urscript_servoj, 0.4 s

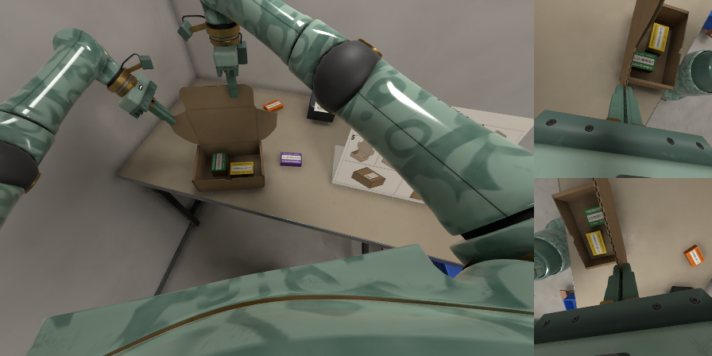R joints 93 -9 -59 38 110 -132 5, 601 -1 1056, 1 0 -100, 100 -9 1, 2. L joints 80 27 -59 50 127 -110 -41, 620 202 975, -5 -48 -87, -100 9 0, 2. Torso joints 330. Base. Camera 137 -11 1350, 51 -9 -85, -17 -98 0
servoj([1.6256, -0.1503, -1.0363, 0.6649, 1.9219, -2.3034, 0.0918]) # right
rq_move(250) # right
servoj([1.3914, 0.4727, -1.0220, 0.8738, 2.2173, -1.9197, -0.7089]) # left
rq_move(250) # left
set_torso([0.330])
set_base([0.000, 0.000, 0.0000])

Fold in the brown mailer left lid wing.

servoj([1.5165, 0.0384, -1.1296, 1.2419, 1.7498, -2.2378, 0.3466]) # right
rq_move(255) # right
rq_move(255) # left
